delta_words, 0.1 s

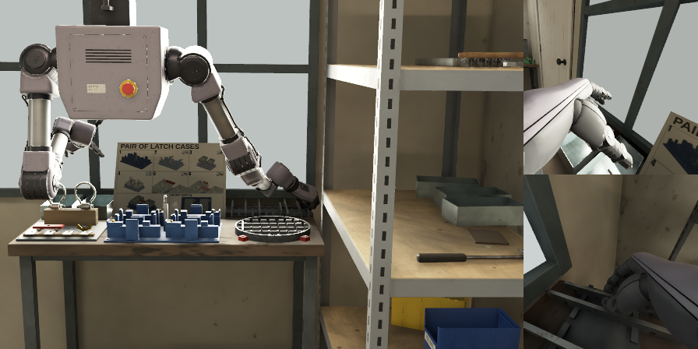R 178 560 2393, 4 84 55, 100 -7 3, 9, tips 15 36 124, 22 60 125, 5 60 125, -11 40 66, -27 38 60. L -626 333 2283, 23 61 76, 87 22 -44, 96, tips 15 12 123, 26 -105 124, 5 -106 125, -16 -106 122, -40 -102 103. Base. Camera 589, 0 18 98, 100 -1 0

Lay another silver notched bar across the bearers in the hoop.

R left 1 down 1 close 8t500504500i500495500m500495500r500500500 L right 0 B500500500
